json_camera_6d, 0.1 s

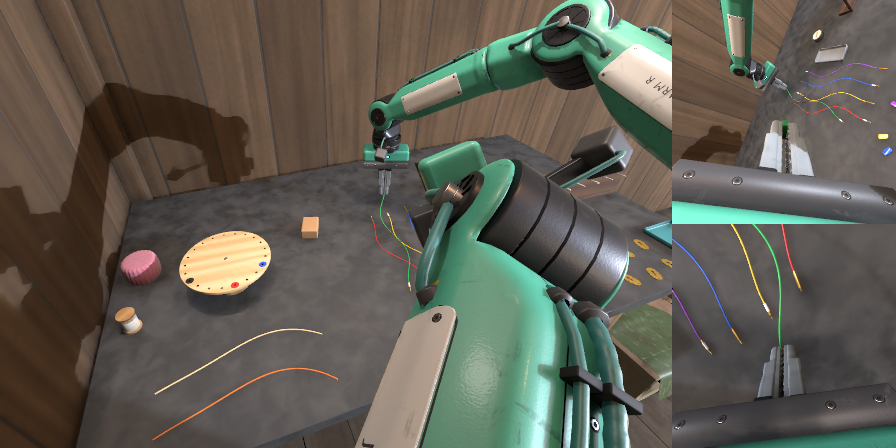R 128 -94 911, 3 79 61, -100 -2 8, 2. L 124 -29 386, 12 -19 97, 39 91 13, 5. Camera 540, -2 -79 -61
{"right": {"position": [0.128, -0.094, 0.911], "rotation": [-0.079, 0.610, -0.788, -0.996, -0.021, 0.084], "gripper": 0.002}, "left": {"position": [0.124, -0.029, 0.386], "rotation": [0.913, -0.363, -0.187, 0.389, 0.912, 0.130], "gripper": 0.005}}

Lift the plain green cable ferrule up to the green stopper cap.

{"right": {"position": [0.161, -0.120, 0.871], "rotation": [-0.331, 0.590, -0.736, -0.935, -0.100, 0.340], "gripper": 0.000}, "left": {"position": [0.135, -0.033, 0.385], "rotation": [0.872, -0.460, -0.168, 0.481, 0.869, 0.115], "gripper": 0.000}}
